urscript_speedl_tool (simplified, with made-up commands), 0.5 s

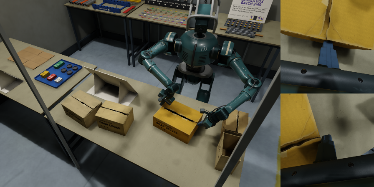R 113 1054 989, -31 93 22, -75 -38 54, 0. L 355 1070 805, -42 86 31, 59 0 81, 0. Base. Camera 1170, -3 69 72, 100 4 0

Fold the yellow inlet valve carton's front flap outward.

right: speedl(in_tool([-0.002, 0.004, -0.008, 0.00, 0.00, 0.00]), a=5)
right: rq_move(254)
left: speedl(in_tool([0.011, 0.000, -0.008, 0.00, 0.00, 0.01]), a=5)
left: rq_move(255)
set_base([0.000, 0.000, 0.000])
